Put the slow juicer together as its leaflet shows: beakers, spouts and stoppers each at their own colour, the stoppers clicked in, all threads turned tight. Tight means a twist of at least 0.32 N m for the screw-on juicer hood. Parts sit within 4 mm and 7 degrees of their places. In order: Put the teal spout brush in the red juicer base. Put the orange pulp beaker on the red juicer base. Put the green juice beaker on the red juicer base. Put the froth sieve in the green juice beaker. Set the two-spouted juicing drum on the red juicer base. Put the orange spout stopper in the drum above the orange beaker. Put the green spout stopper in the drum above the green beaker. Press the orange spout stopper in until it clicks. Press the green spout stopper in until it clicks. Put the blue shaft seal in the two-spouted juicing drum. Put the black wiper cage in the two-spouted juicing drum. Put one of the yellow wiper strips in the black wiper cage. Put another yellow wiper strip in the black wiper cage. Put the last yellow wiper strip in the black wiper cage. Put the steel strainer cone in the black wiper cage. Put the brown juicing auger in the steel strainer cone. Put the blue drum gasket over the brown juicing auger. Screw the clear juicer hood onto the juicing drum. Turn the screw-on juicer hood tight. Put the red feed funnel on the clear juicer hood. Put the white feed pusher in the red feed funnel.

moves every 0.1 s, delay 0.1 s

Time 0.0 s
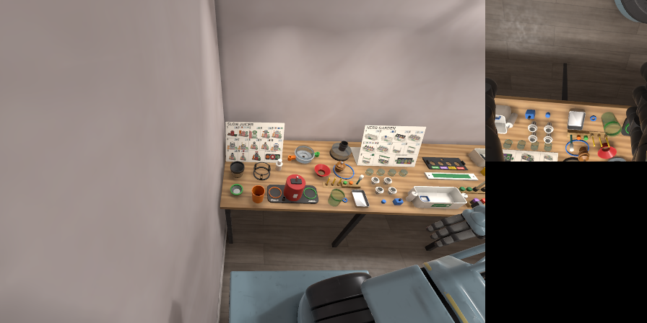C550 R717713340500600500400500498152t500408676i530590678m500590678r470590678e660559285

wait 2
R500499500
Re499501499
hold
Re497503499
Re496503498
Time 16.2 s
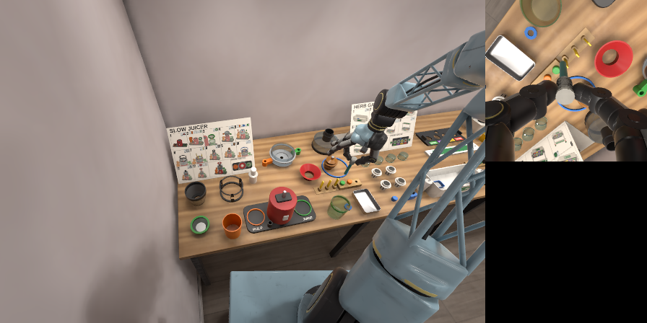C550 R614673402495600504419494559013t500479675i530595677m500516678r470601674e600523318

R448489473499501500500e474480480
R448491474e474482480
R448493473e472483482
R447495474
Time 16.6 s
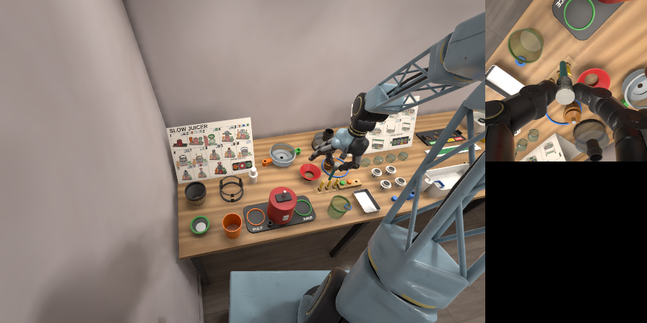C550 R592669390496600504420495559013t500479675i530594677m500516678r470601674e588514309

R447496473
R447498473500501501500
R447500473
R447502474
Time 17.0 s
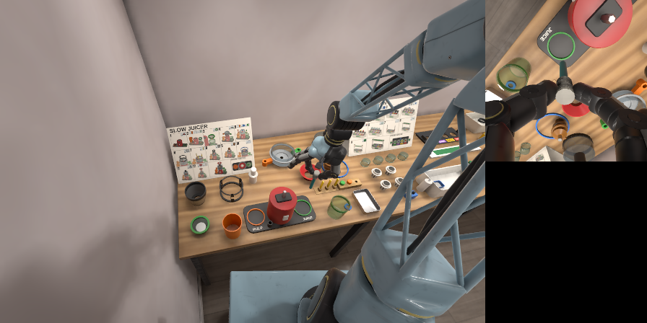C550 R569668378496600504420494560013t500479675i530594677m500516678r470601674e576509302

R448505474
R449511473
R450517474
R455526477e493506519
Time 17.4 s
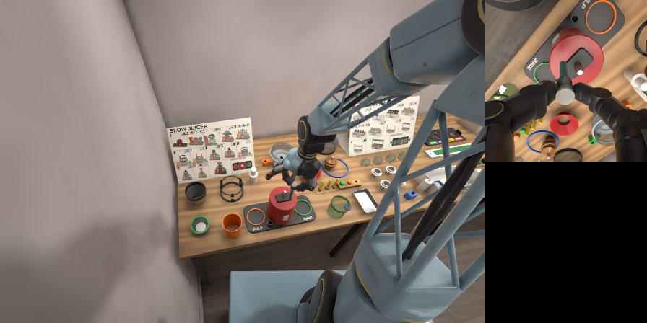C550 R547672367496600504420494560013t500479675i530594677m500516678r470601674e567507301

R461535480e501513534
R474543487500501501500e505519547
R485547493e501524553
R493546496e494526551
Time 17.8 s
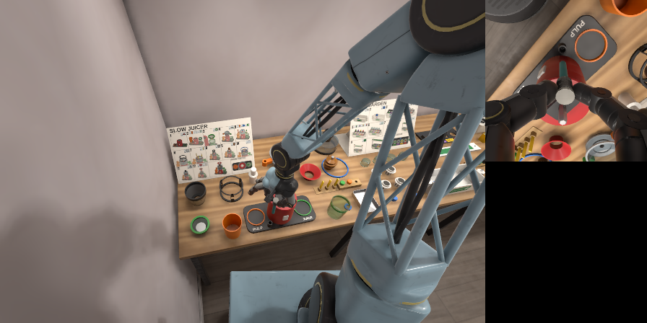C550 R535690360496600504421495561013t500479675i530594677m500516678r470601674e566515320

R497541498e486525544
R500531500
R501520501
R501509500
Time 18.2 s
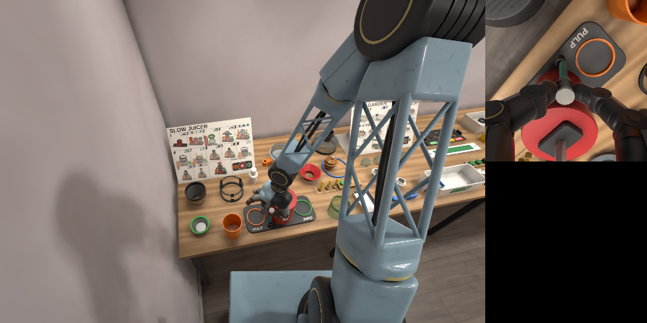C550 R534704360495600503421494561013t500479675i530594677m500516678r470601674e560524334

hold
hold
hold
hold
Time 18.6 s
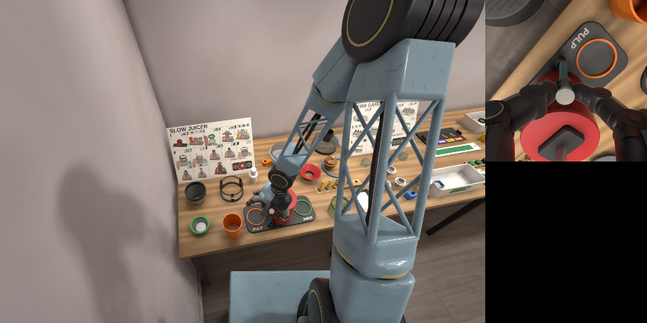C550 R534705360495600504421494561013t500479675i530594677m500516678r470601674e558524335

hold
R502502502
R503504503
R503504503
R502505502
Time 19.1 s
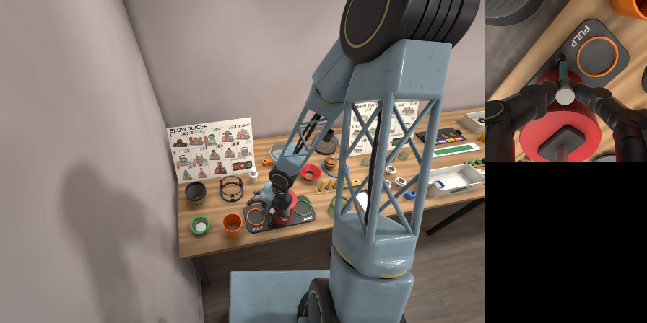C550 R535706361495600504421494561013t500479675i530594677m500516678r470601674e558525336

R501508501
R501511501499500500500
R500514501
R500516500
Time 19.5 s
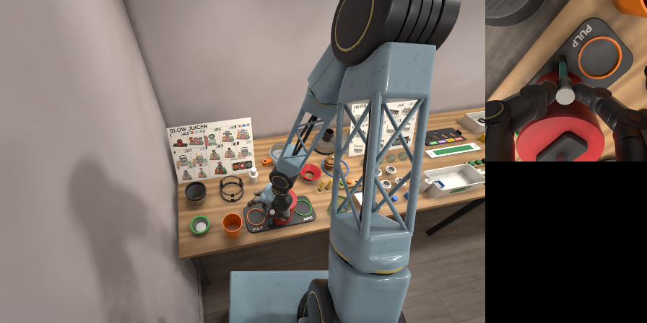C550 R535711361495600503421494561013t500479675i530594677m500516678r470601674e554528341

R499515500
R500510501
R501504500
hold
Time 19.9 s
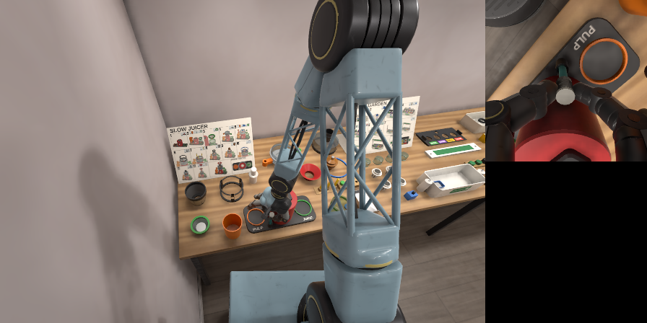C550 R535715361495600503421494561013t500479675i530594677m500516678r470601674e548532344

hold
hold
Rt500508497m500488495r500505497
R500501500t500503499m500496499r500502499
Rt500499500m500501500r500501500
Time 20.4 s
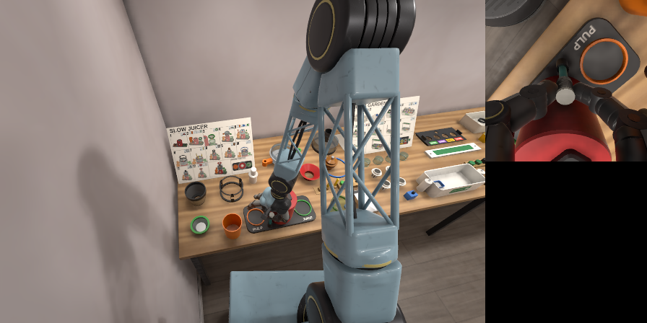C550 R535715361495600503421494561013t500479675i530594677m500516678r470602674e548532344

Rr500499500
Rt500499500
Rt500499500m500500499
Rt500496500i500506497m500504500r500505497
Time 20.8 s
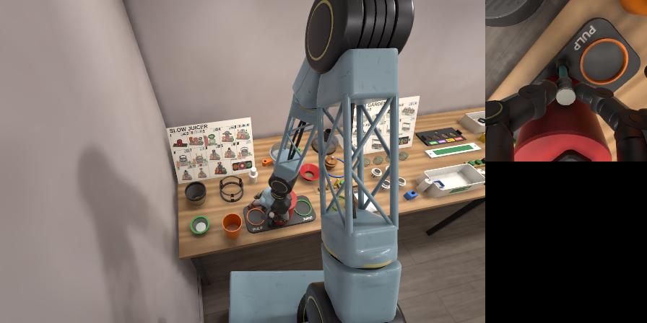C550 R535716361495600503421495561017t500478675i530594677m500518678r470601674e547532344

Rt500492500i500514493m500509500r500511493
Rt500488500i500517491m500512500r500515490
R500498500t500488500i500519487m500512500r500515489
R500489500t500488500i500515488m500512500r500512490
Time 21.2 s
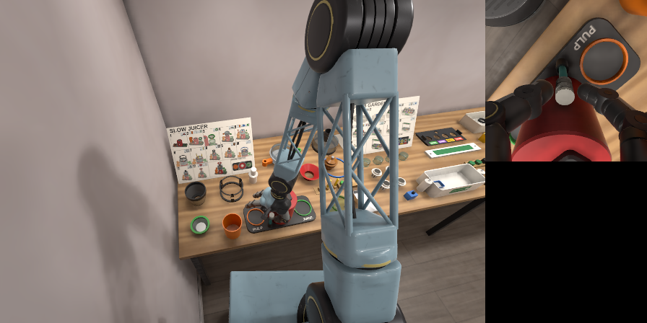C550 R535715361495600503421495561035t500469676i530609669m500527678r470613667e548532344

R499479500t500488500i500510492m500511500r500509493
R490477498500502500500t500488500i500508494m500511500
R479481498499505500500t500488500m500512500r500503497
R468489497499508499500t500488500i500502498m500512500
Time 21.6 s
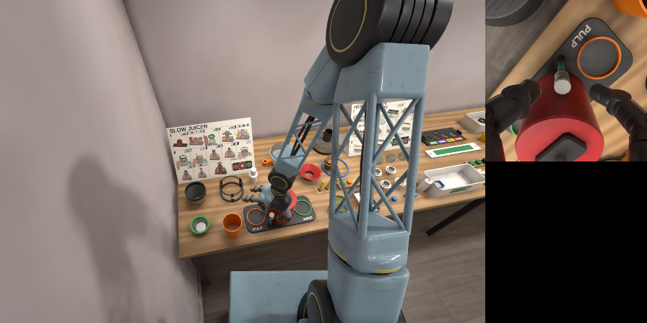C550 R532707361495600503422494563061t500456676i530623658m500541678r470624658e554525337

R464496497499510499500t500487500m500512500r500501499
R461500495499511500500t500487500m500512500
R461500496499512500500t500489500i500501499m500510500
R461500496500512500500t500494500e471502497
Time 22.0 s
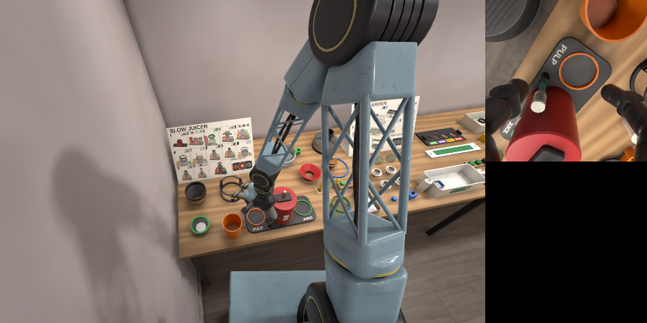C550 R517706359497600502433496574090t500442676i530624657m500555678r470625657e542525335

R461500496500512500500e472503497
R462500495499511500500
R464500496500509500500m500501500
R473504497500506500500
